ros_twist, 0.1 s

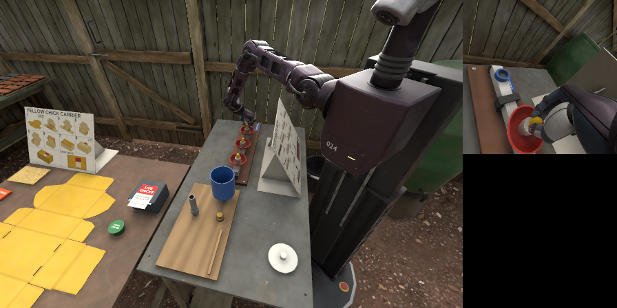R 19 -583 121, -1 0 -100, -97 23 1, 8, tips 13 27 104, 19 47 105, 5 50 105, -9 36 47, -19 35 43. Base. Camera 603 221 758, -39 -65 -65, -85 53 -3

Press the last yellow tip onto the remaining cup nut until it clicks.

twist: {linear: {x: 0.004, y: -0.001, z: -0.012}, angular: {x: 0.00, y: 0.00, z: 0.00}}
gripper: {position: 0.000}
thumb: {thumb_x: 0.000, thumb_y: 0.000, thumb_z: 0.000}
index: {index_x: 0.000, index_y: 0.000, index_z: 0.000}
middle: {middle_x: 0.000, middle_y: 0.000, middle_z: 0.000}
ring: {ring_x: 0.000, ring_y: 0.000, ring_z: 0.000}
little: {little_x: 0.000, little_y: 0.000, little_z: 0.000}
cmd_vel: {linear: {x: 0.000, y: 0.000}, angular: {z: 0.00}}
